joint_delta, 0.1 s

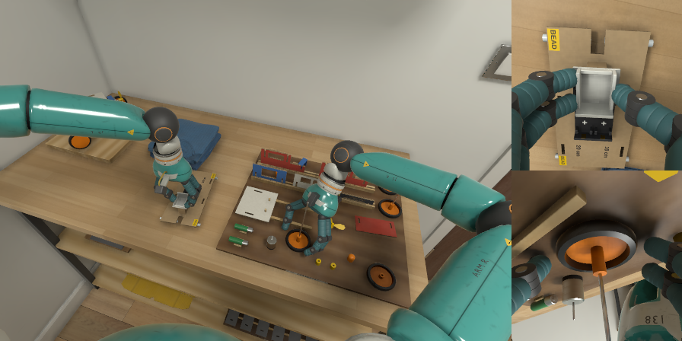R joints 104 81 -79 104 -52 80 3, 427 -206 28, -39 38 -84, -79 -61 8, 74, tips 0 -46 145, 12 45 147, -12 45 147. L joints 143 56 -111 103 -66 68 147, 505 103 65, 0 0 -100, 14 99 0, 25, tips 0 20 144, 12 -22 146, -12 -22 146. Torso joints 354. Base. Camera 63 -92 621, 71 0 -71, 3 -100 3

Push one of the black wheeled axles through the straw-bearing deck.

R500498499499500502502489t500505500i500495500m500495500 L500499500500500500500485t500476489i500520493m500520493 B500500500
